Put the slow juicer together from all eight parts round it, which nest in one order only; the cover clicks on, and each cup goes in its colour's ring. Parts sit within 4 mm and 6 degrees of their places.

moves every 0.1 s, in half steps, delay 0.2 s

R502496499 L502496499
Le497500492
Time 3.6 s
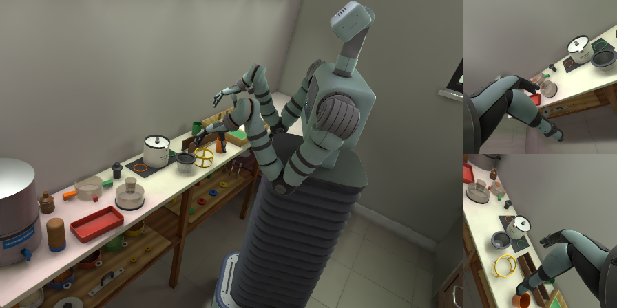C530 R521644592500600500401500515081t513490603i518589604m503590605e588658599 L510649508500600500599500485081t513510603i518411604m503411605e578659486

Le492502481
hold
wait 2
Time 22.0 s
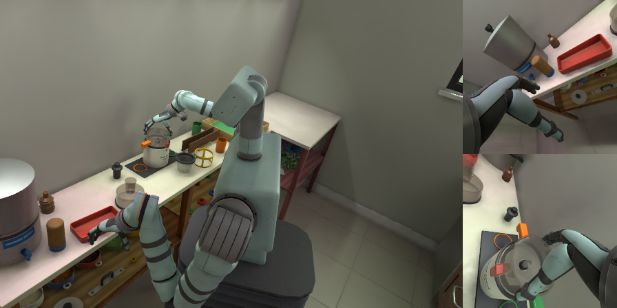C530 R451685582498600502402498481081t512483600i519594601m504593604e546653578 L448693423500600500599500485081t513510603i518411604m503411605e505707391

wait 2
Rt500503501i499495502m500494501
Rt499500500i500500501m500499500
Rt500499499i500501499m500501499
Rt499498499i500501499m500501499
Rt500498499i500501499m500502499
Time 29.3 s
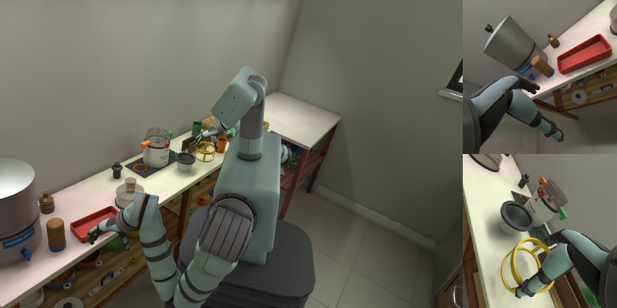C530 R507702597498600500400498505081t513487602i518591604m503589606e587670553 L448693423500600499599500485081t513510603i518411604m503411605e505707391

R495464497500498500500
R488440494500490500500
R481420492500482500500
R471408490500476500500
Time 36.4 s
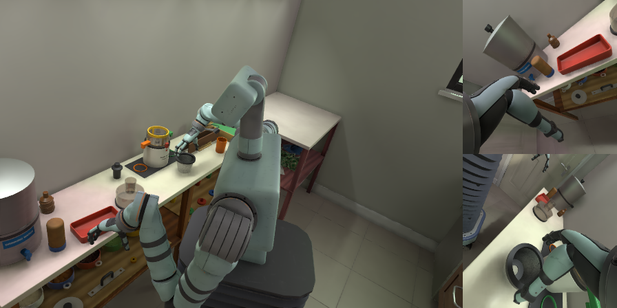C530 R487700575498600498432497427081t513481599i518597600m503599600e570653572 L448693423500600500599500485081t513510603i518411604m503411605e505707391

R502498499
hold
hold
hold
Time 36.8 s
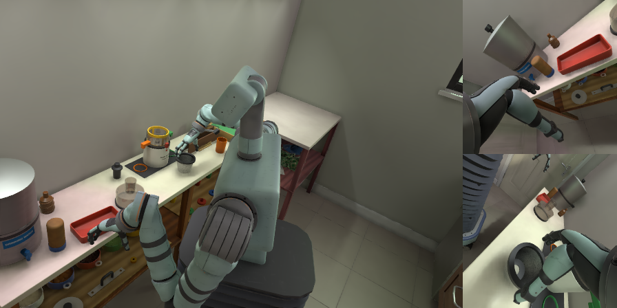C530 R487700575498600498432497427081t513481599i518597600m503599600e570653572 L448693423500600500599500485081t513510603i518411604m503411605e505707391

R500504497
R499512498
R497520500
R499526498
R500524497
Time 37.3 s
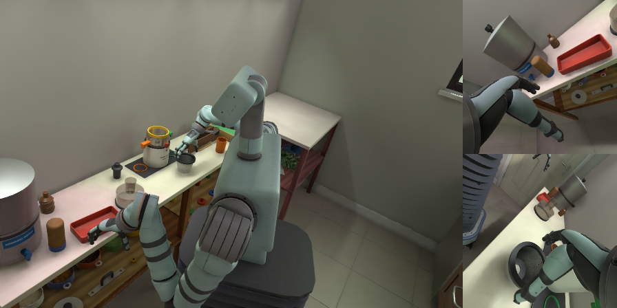C530 R487702575498600498432497427081t513481599i518597600m503599600e570655572 L448693423500600500599500485081t513510603i518411604m503411605e505707391

R503516498
R503506498
R500500497
hold
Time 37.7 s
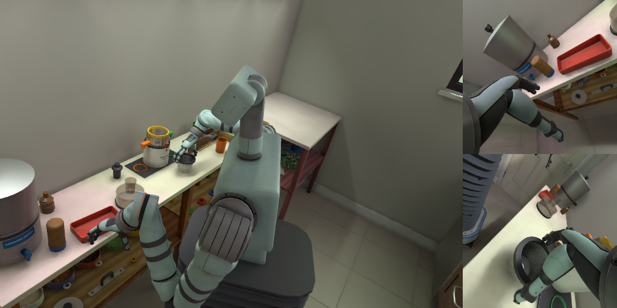C530 R487708575498600498432497427081t513481599i518597600m503599600e569658571 L448693423500600500599500485081t513510603i518411604m503411605e505707391

Rt500503502i500497502m500497502
Rt500505503i500494503m500494503
Ri500494503
Rt500504502i500494503m500494503
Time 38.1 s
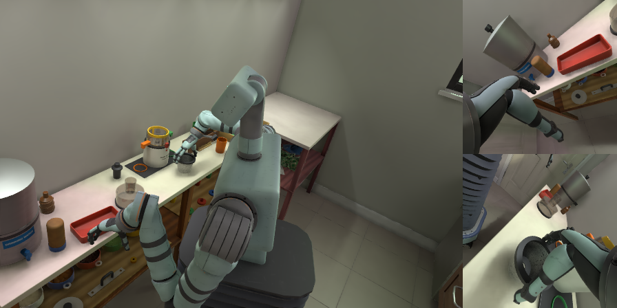C530 R486708575498600498432497427081t513481599i518597600m503598601e569658571 L448693423500600500599500485081t513510603i518411604m503411605e505707391

Rt500505502m500495502
Rt500501500i500501500m500496502
Ri500501499m500496501
Rt500503501i500497501m500501500
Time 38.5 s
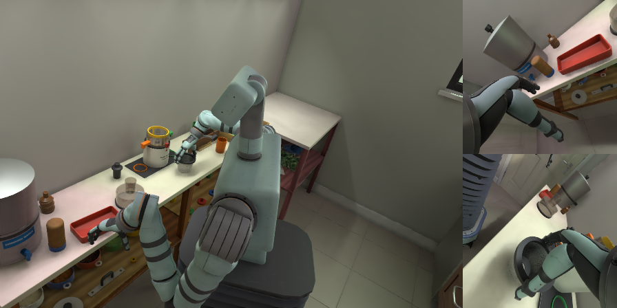C530 R487708575498600498432497427081t512485601i518592603m503592604e569658571 L448693423500600500599500485081t513510603i518411604m503411605e505707391

Rt500508503i500494503m500500499
Rt500512504i500492503m500498500
Rt500513504
Ri499491503m500496501
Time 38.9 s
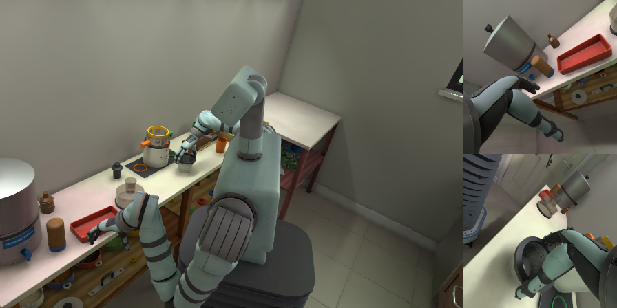C530 R487708575498600498432497427081t512486602i518592603m503590605e569658571 L448693423500600500599500485081t513510603i518411604m503411605e505707391

Rt501512503
hold
Rt501511503
R502492499
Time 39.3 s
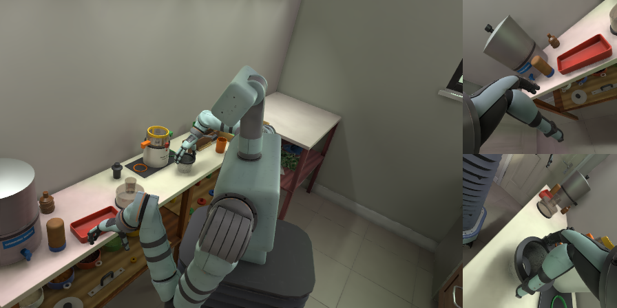C530 R487708575498600498432497427081t512487602i518592603m503590605e569658571 L448693423500600500599500485081t513510603i518411604m503411605e505707391

R502484499
R502472499
R502462496
R502460496
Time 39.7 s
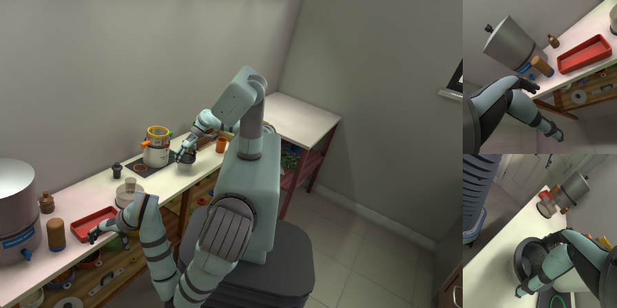C530 R487706575498600498432497427081t513487602i518592603m503590605e569657571 L448693423500600499599500485081t513510603i518411604m503411605e505707391

R502468499
R502480499
Rt499512503
hold
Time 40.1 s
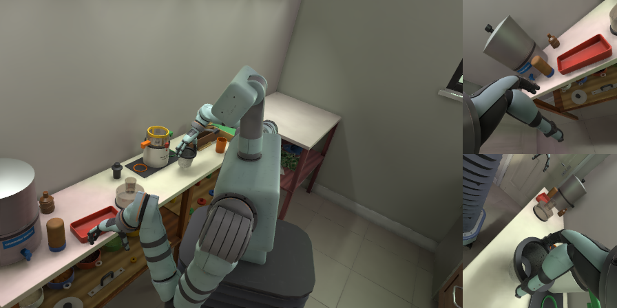C530 R487700575498600498432497427081t513487602i518592603m503590605e570653572 L448693423500600500599500485081t513510603i518411604m503411605e505707391

hold
R502482503
R502466509500502500500
R501442514500504500500
R499420521500506500500
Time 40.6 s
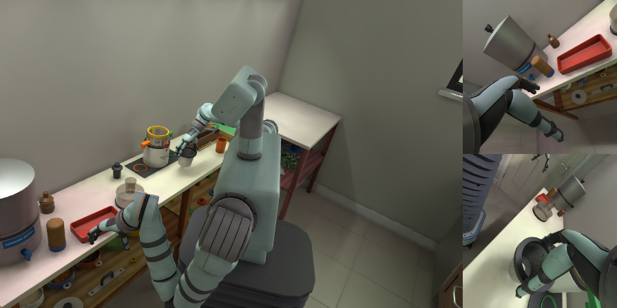C530 R487698575498600498432497427081t512487602i518592603m503590605e570652573 L448693423500600500599500485081t513510603i518411604m503411605e505707391

R494406525500508500500
R486400524500508500500
R475402520500508500500
R461406516500508500500
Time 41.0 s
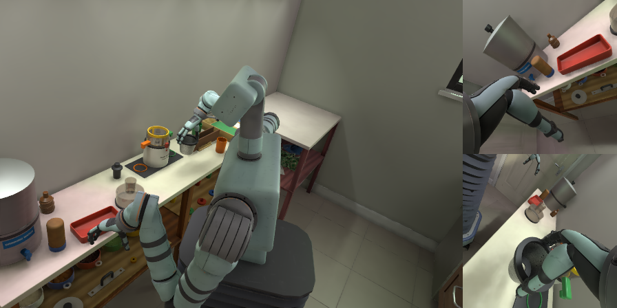C530 R486683580498600498429497430081t512487602i518592603m503590605e569643575 L448693423500600500599500485081t513510603i518411604m503411605e505707391

R445416508502508499500
R430428499503508500500
R418452491501508502500
R414474484498508501500
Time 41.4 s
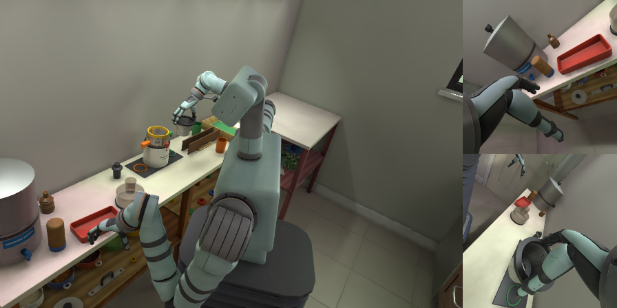C530 R477663584499600498425498434081t512487602i518592603m503590605e561631578 L448693423500600499599500485081t513510603i518411604m503411605e505707391

R436492487501506502500
R463506491
R474510493501504502500
R480508498501504502500e474456487
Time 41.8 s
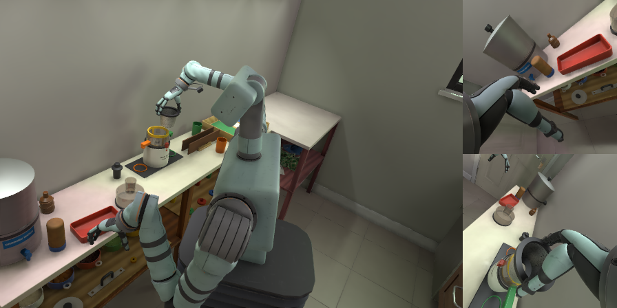C530 R460657582499600498421498438081t512487602i518592603m503590605e547617579 L448693423500600499599500485081t513510603i518411604m503411605e505707391

R479508496501504502500e473458486
R481512492e472474487
R485512494e479492493 Le498500501
R493508498e488500497
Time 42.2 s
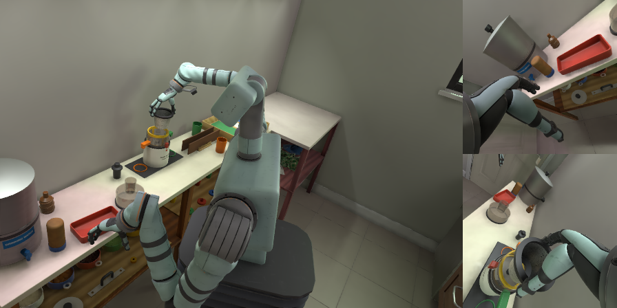C530 R454660581498600499420498440081t512487602i518592603m503590605e541609576 L448693423500600500599500485081t513510603i518411604m503411605e505707391

R500506497e492500499
Re496500501
hold
R502496499
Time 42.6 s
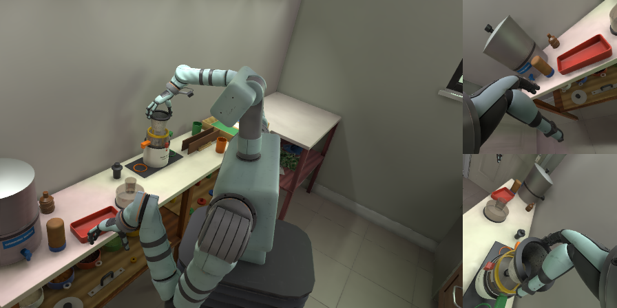C530 R452663581498600499420498440081t512487602i518592603m503590605e538608576 L448693423500600500599500485081t513510603i518411604m503411605e505707392

R500496497
hold
hold
R503496498500504500500
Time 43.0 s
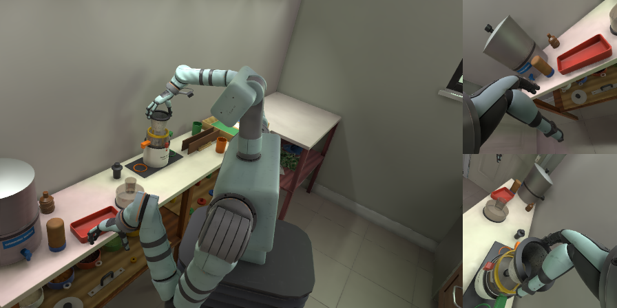C530 R452663581498600499420498440081t512487602i518592603m503590605e538607576 L448693423500600500599500485081t513510603i518411604m503411605e505707392

R503496498500508500500t500510503i499492503m501496501
R502498496500510500500
R502498496501512502500
R502498496501514502500
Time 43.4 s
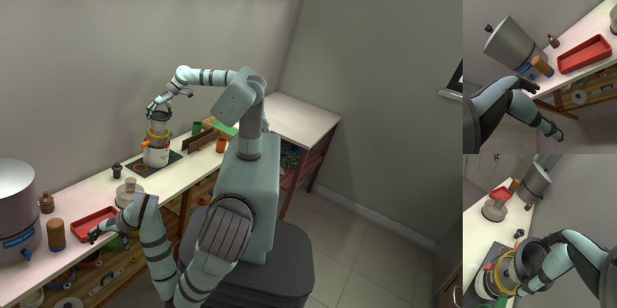C530 R452663581498600499418498443081t512487602i518592603m503590605e539608576 L448693423500600500599500485081t513510603i518411604m503411605e505707392

R502498496500514500500
R502498496500514500500
R502498496500514500500
R502498499500514500500
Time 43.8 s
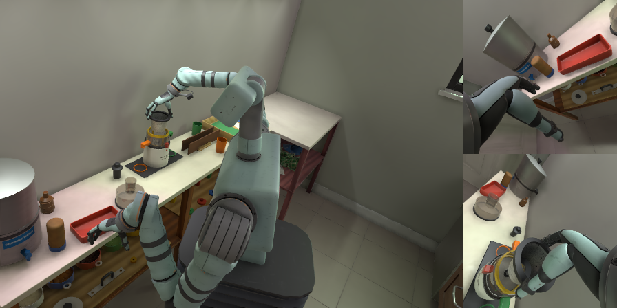C530 R451664581498600499413498451081t512486602i518592603m503589605e541609576 L448693423500600500599500485081t513510603i518411604m503411605e505707392

R500498497500514500500
R502498496500514500500i499493502m501497500
R502498496501514502500
R502498496501512502500
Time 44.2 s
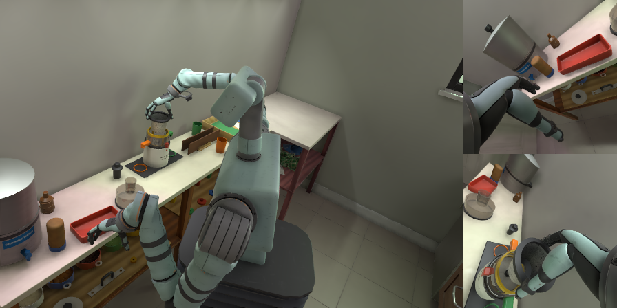C530 R451664581498600499408498461081t512486602i518592603m503589605e543609577 L448693423500600500599500485081t513510603i518411604m503411605e505707392

R503498498500510500500
R503498498500506500500
hold
hold
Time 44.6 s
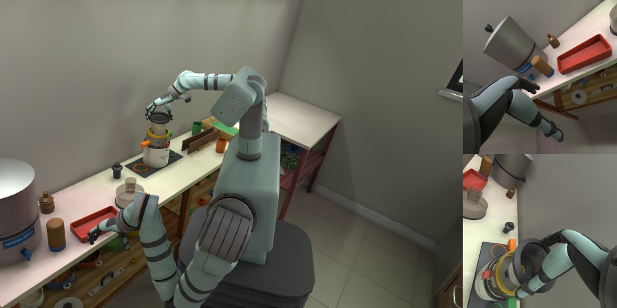C530 R451665581498600499405497470081t512485602i518591603m503589605e545610577 L448693423500600500599500485081t513510603i518411604m503411605e505707392

R501502494
R501510492500500500500
R501516494497500500500
R500522497494500499500t501513503i499495501m500498500
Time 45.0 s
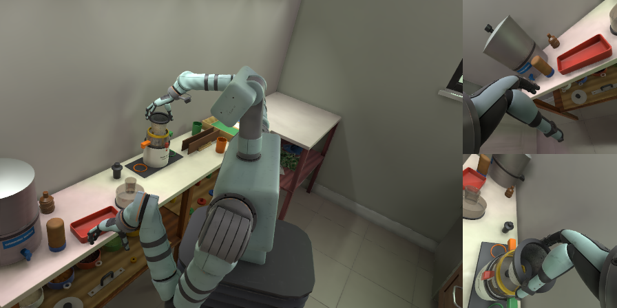C530 R451666580497600499404497471081t512485602i518591603m503589605e545610577 L448693423500600500599500485081t513510603i518411604m503411605e505707392

R502528499494500499500
R501528502494500499500
R502526503494500499500
R504524502496502501500
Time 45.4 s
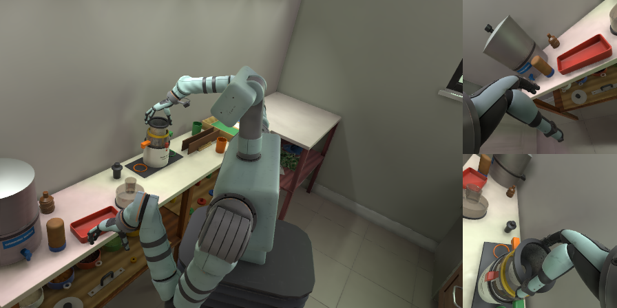C530 R451672580498600496404497471081t513487602i518591603m503589605e543610577 L448693423500600500599500485081t513510603i518411604m503411605e505707392

R503518500497504500500i499493502m501495500
R504510499
R506504498500504500500
R506502498500506500500t498510502m501495501
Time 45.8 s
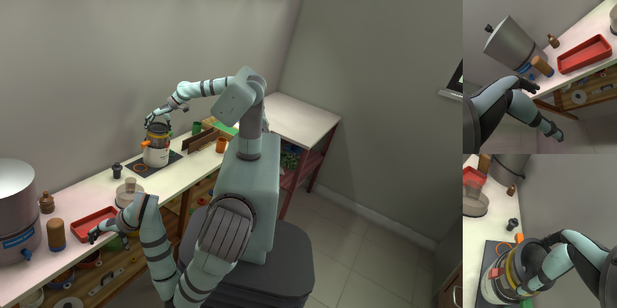C530 R451678581498600492404496473081t513488603i518592603m503590605e540609576 L448693423500600500599500485081t513510603i518411604m503411605e505707392

R502502499500510500500
R499502498500514500500
R495502497500518500500
R493500498500518500500
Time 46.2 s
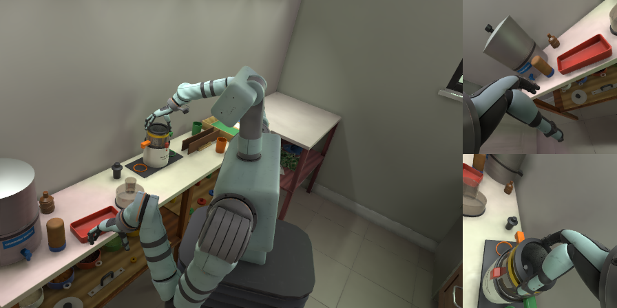C530 R451679581498600492403496477081t513488603i518593603m503590605e540609576 L448693423500600500599500485081t513510603i518411604m503411605e505707391

R495496497500518500500
R498498494500518500500
R502498496500514503500
R503500498500510503500
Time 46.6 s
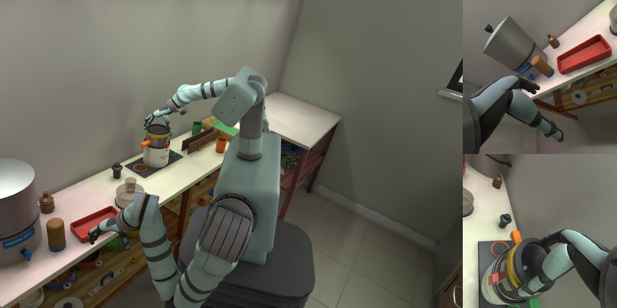C530 R450680581498600492401497490081t512487602i518592603m503590605e541609577 L448693423500600500599500485081t513510603i518411604m503411605e505707392

R503500498t502511503
R503498498500504500500
hold
hold
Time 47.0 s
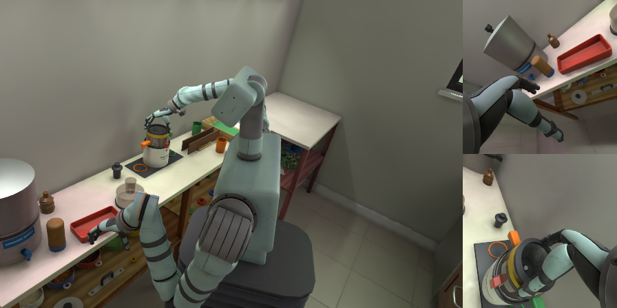C530 R451680581496600492400496498081t511487602i518592603m503590605e543610577 L448693423500600500599500485081t513510603i518411604m503411605e505707391

Rt501509503i499495502m501497501
Rt500503501i500499501m500499500
Rt500500501i500501500m500501500
Rt500499500i500502499m500502499
Rt500499500i500503499m500502499
Rt500498499i500503498m500503498
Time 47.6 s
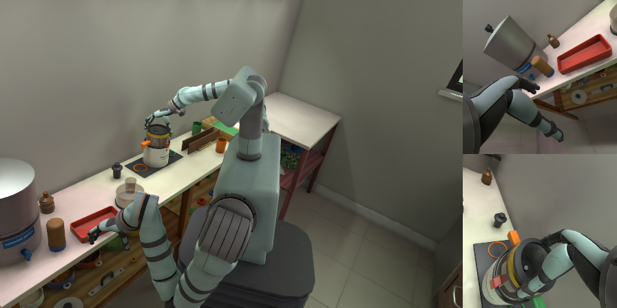C530 R451680581496600492400496499081t512485601i518592603m503590605e543610577 L448693423500600500599500485081t513510603i518411604m503411605e505707392

Rt500496498i500505497m500505497
Rt499491494i500507495m500508495
Rt501496497i500509494m500505497
Rt501499499i500506496
